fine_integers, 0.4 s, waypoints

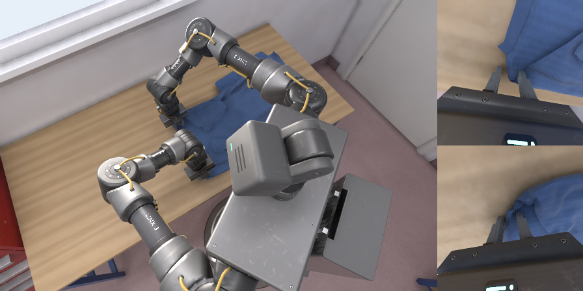R 524 -235 14, -3 -5 -100, -53 -85 6, 27. L 307 -74 14, -10 -2 -100, -52 -85 7, 35. Base. Camera 95 172 1021, 20 -36 -91, -90 -44 -2
52384,-23460,1350,29612,-8460,-262,2723,30694,-7350,1444,29751,-8452,-1374,3479,0,0,0

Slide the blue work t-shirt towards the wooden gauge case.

52121,-23834,1023,29594,-8440,-309,1950,30475,-7677,1229,29669,-8396,-1365,1961,-1,0,-4
